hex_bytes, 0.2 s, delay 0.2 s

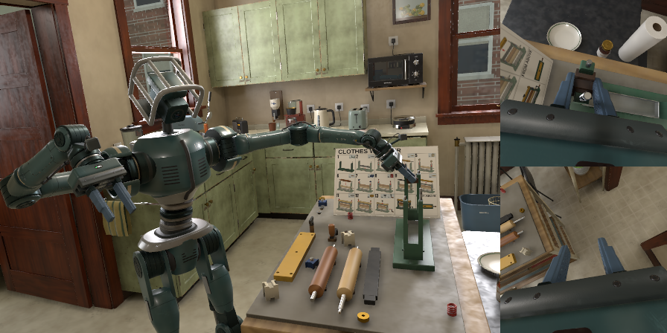R -311 268 825, 52 76 -39, -60 0 -80, 45. L 561 444 1440, 64 73 -23, -36 2 -93, 29. Base. Camera 655, -2 23 97, 100 10 0

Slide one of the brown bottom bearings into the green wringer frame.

80080080080080080096678680984F7F5981802C09800800800
